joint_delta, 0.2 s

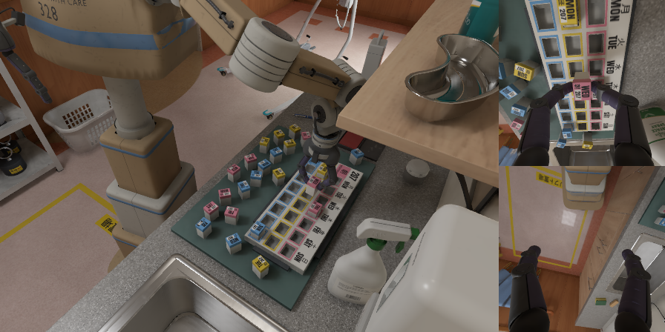R joints 116 -6 -89 100 -83 25 108, 283 -12 1274, 0 0 -100, 0 100 0, 126, tips 0 -74 146, 0 74 147. L joints 80 46 124 94 64 -8 24, 68 623 1011, 0 -1 -100, 27 96 -1, 21, tips 0 19 146, 0 -18 146. Torso joints 743. Base. Camera 671 660 1640, -67 -25 -70, -35 94 1

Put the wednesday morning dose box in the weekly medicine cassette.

R499502499501500500499500 L483541521404481535559486t500492497i500513495 B500500500
